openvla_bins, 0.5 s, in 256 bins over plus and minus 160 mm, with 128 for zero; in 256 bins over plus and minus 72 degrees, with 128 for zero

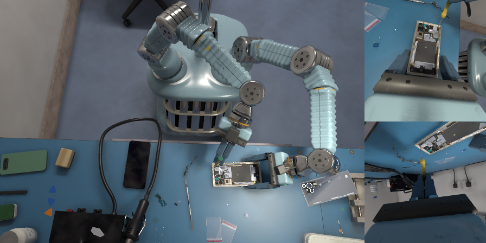R 114 115 843, -38 88 27, 89 43 -13, 8. L 226 169 906, -75 24 61, -3 -94 34, 77. Camera 930, 1 -34 -94

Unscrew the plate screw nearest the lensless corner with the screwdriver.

126 128 128 129 119 103 0 128 128 128 128 128 128 183
